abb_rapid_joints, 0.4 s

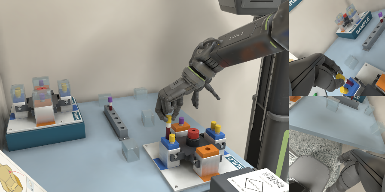R joints -51 12 -14 120 3 -51 22, 118 -128 838, -39 22 -90, 92 1 -39, 81, tips 13 -10 103, 18 89 104, 3 90 105, -11 90 102, -24 88 86. L joints -5 76 -50 133 -7 -57 90, 322 286 966, 4 -1 -100, -99 -11 -4, 8, tips 13 -27 104, 20 -48 106, 5 -48 105, -8 -36 47, -18 -35 43. Torso joints 920. Base. Camera 383 956 1287, 1 -93 -36, -100 -1 0
T_ROB_R: MoveAbsJ [-51.3,11.9,-13.7,119.9,3.0,-50.9,21.7], vmax, fine, tool0;
T_ROB_R: g_MoveTo 80.6;
T_ROB_R: Set_thumb [12.6,-10.4,103.3];
T_ROB_R: Set_index [17.7,89.0,104.3];
T_ROB_R: Set_middle [3.3,89.6,105.3];
T_ROB_R: Set_ring [-10.5,89.9,102.2];
T_ROB_R: Set_little [-23.6,87.9,85.7];
T_ROB_L: MoveAbsJ [-5.2,76.0,-50.0,132.9,-6.7,-56.7,90.3], vmax, fine, tool0;
T_ROB_L: g_MoveTo 8.2;
T_ROB_L: Set_thumb [13.4,-27.3,104.5];
T_ROB_L: Set_index [20.1,-48.1,105.9];
T_ROB_L: Set_middle [5.3,-48.0,104.8];
T_ROB_L: Set_ring [-8.4,-36.2,46.8];
T_ROB_L: Set_little [-18.2,-35.2,42.5];
Set_torso [919.6];
Set_base [0.0,0.0,0.0];

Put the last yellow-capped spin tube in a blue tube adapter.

T_ROB_R: Set_thumb [12.5,-10.3,103.3];
T_ROB_L: MoveAbsJ [-6.3,70.5,-51.3,125.6,-11.1,-53.5,90.3], vmax, fine, tool0;
T_ROB_L: g_MoveTo 0.0;
T_ROB_L: Set_thumb [14.6,-43.3,99.4];
T_ROB_L: Set_index [17.8,-37.7,101.8];
T_ROB_L: Set_middle [5.2,-41.9,102.7];
T_ROB_L: Set_ring [-8.5,-36.4,46.7];
T_ROB_L: Set_little [-17.9,-35.2,42.4];
